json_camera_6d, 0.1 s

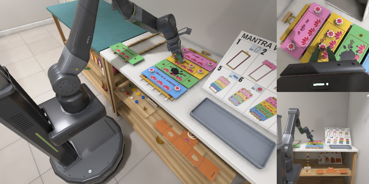R 253 -200 851, 50 65 58, -20 73 -65, 28. Base. Camera 551, 1 -66 -75
{"arm": {"position": [0.253, -0.200, 0.851], "rotation": [0.845, -0.205, -0.495, -0.204, 0.731, -0.651], "gripper": 0.028}, "base": [0.000, 0.000, 0.000]}

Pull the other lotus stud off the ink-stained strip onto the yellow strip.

{"arm": {"position": [0.257, -0.194, 0.860], "rotation": [0.846, -0.200, -0.494, -0.205, 0.733, -0.649], "gripper": 0.000}, "base": [0.000, 0.000, 0.000]}
